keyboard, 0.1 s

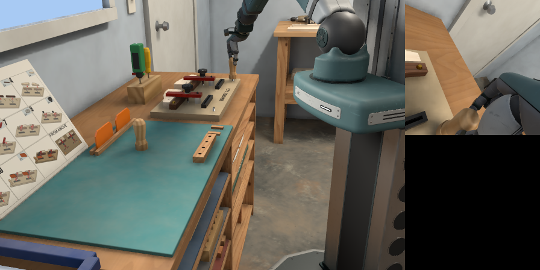R 120 371 1679, -1 100 4, -28 -4 96, 16, tips 15 25 124, 15 68 125, 6 44 63. Base. Camera 1284, -1 39 92, 100 3 0

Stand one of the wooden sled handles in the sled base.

> x15
